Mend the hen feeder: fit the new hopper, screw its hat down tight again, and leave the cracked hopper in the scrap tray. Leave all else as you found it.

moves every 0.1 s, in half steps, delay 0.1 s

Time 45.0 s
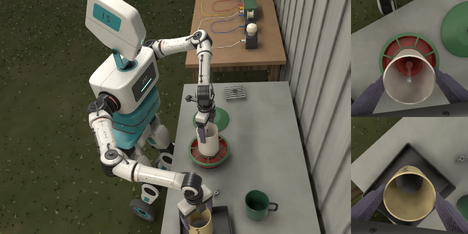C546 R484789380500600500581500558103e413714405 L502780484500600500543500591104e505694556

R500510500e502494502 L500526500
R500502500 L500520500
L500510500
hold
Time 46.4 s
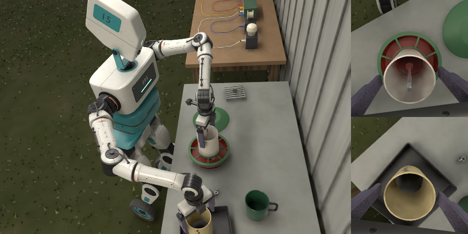C546 R484786380500600500581500558127e413711405 L502781484500600500543500591128e505695557

R508420519500498500460 L501412506e492456515
R520432544500492500460 L503412526500500500460e496454535
R531466571500484500460 L507436560500500500460e506462564
R539494588500480500462 L511464587500500500460e513472587
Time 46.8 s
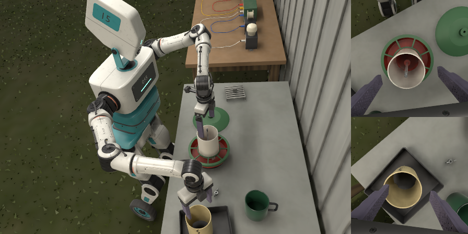C546 R488773389501600500578500563087e415705406 L502764491500600500542500591118e505685565

R544506595500480500500 L512488599500500502460e514486597
R542516594500480500500 L513510601502500502460
R542526592500480500500 L512530599502500500464
R536544580502478500500 L509548592
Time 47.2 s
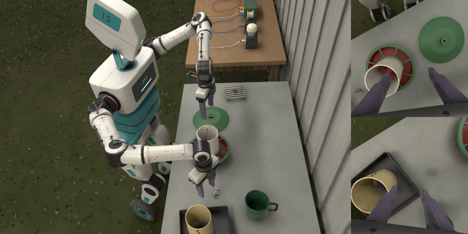C546 R497777410500600499567500574056e422706409 L505765512500600500542500591082e508685587

R531566567502478500500 L508562584
R525584553500480500500 L509572575e504526564
R520592546500480500500 L509576571
R517594536502482500500 L507578570
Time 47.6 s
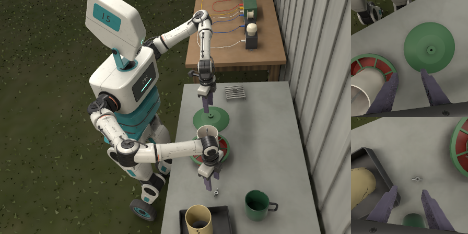C546 R503794423500600500554500584056e430713413 L507780530500600500542500591052e509691602

R513594527500486500500 L507580570
R508582517500492498500 L509578569
R505562509 L508574567
R502536502 L505566554500500500500e493546543
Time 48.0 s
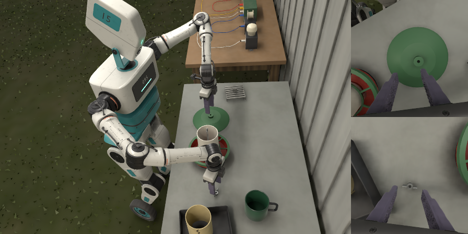C546 R505811427500600500548500588056e434722416 L509797545500600500542500591052e508701614

R500516500 L504554532e498542529
L504534514
L500514504
hold
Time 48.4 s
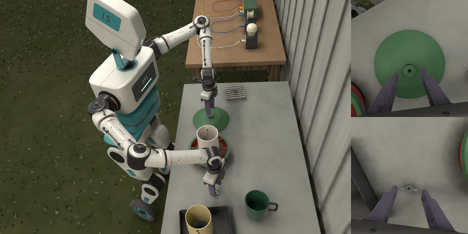C546 R505813427500600500548500588056e434723416 L509805549500600500543500590052e508707618

L500500500
hold
L502506500
L500518500
L500530500
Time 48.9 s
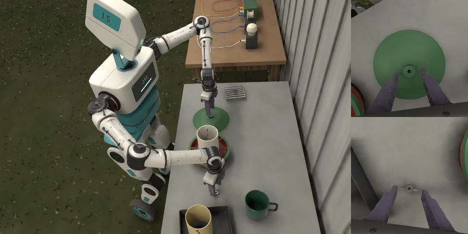C546 R505813427500600500548500587056e434723416 L509807549500600500543500591052e508708617

L500532498
L500532498e505524493
L500528500e502530500
L500520502e500524500
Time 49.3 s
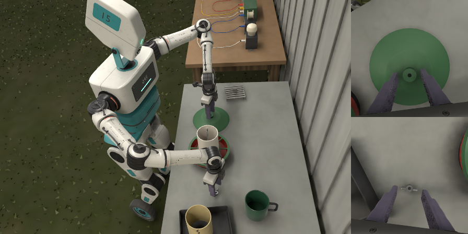C546 R505813427500600500548500588056e434723416 L509815549500600500542500591052e509713616

hold
hold
L500500500500500500471
R500500500
hold
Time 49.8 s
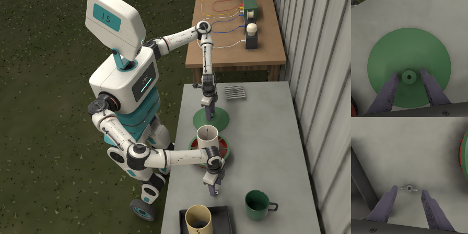C546 R505813427500600500548500587056e434723416 L509815549500600500542500591052e509714616

hold
hold
hold
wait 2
R500518500 L500474498500500500504
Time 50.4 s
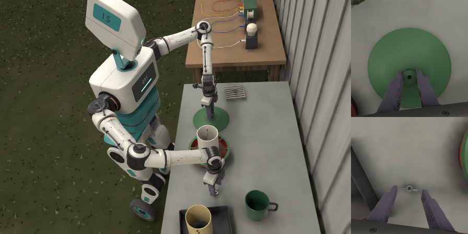C546 R505813427500600500548500587056e434723416 L509815549500600500543500591030e509714616

R500536500 L500444498
R500542500 L499418494
R502534500500500500474 L499402488e491456509
R500522500 L497398472e498452486
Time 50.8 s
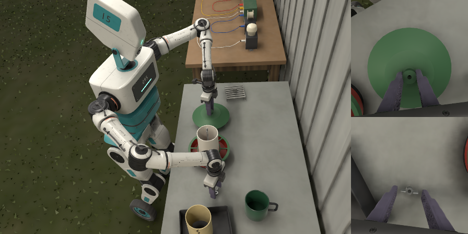C546 R505820427500600500548500588056e435727418 L509802548500600500543500591030e508707619

L495402456e504454469
L493408446e507454459
L495410442e506456453
L495410440e504456449
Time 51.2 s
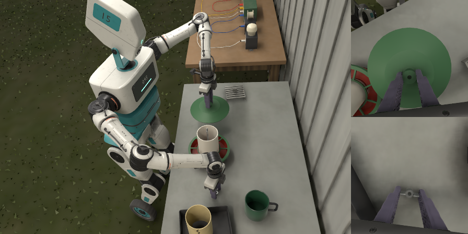C546 R505822427500600500548500588041e435727418 L508780539500600501543500591030e509697610

L492410438e501458447
L492416433e498456440
L491426425e497458430
L491442414e498468418
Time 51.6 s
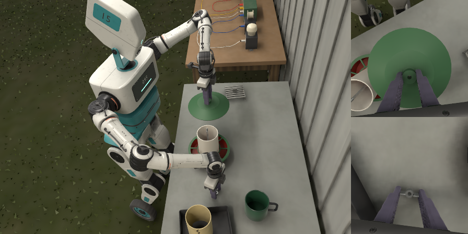C546 R505822427500600500548500588041e435728418 L506762524500600501543500591030e509687597

L490460404e496478408
L489480397e492488400
L489494393e487496397
L487500393e483504397
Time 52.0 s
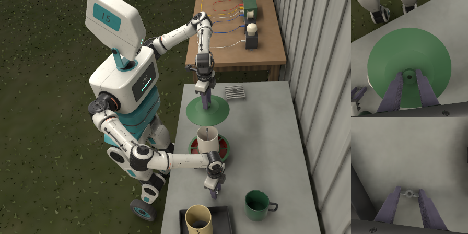C546 R505822427500600500548500588041e435728418 L504754503500600501542499591030e507684574

L489508399e480512404
L493532430e488520435
L498554466e500526470
L501548490
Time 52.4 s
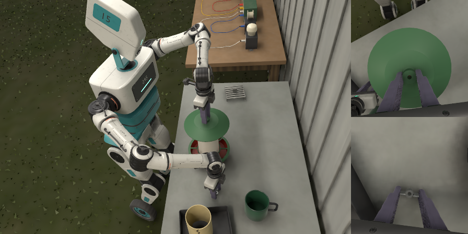C546 R505822427500600500548500588041e435728418 L502759485500600501543499590030e504688559

L502530500
L500518500
L500516500
L502514500
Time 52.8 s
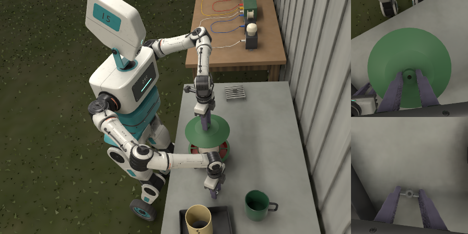C546 R505822427500600500548500588041e435728418 L502765484500600500542500591030e505691558

L500512500
L500508500
hold
hold
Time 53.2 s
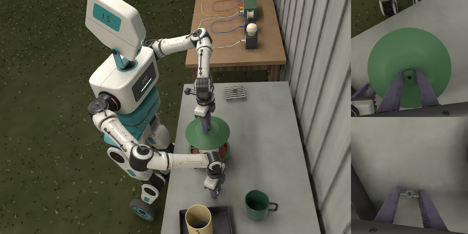C546 R505822427500600500548500588041e435728418 L502768484500600500543500590030e505692558

hold
L500512502
L500526502
L500528500
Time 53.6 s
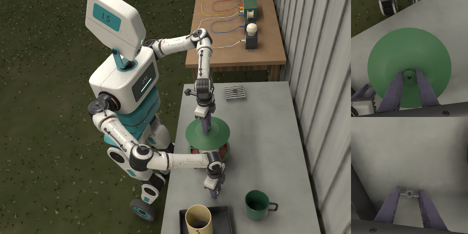C546 R505822427500600500548500588041e435728418 L502771484500600500543500590030e506693558

L500522498
L498516500
L500514500
hold
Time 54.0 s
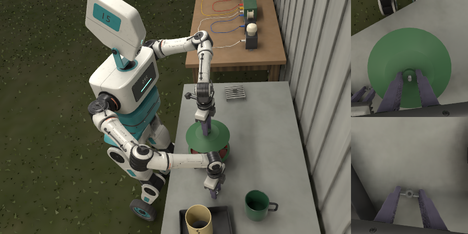C546 R505822427500600500548500588041e435728418 L502775484500600500543500591030e506695558

hold
hold
L500502500500500500522
hold
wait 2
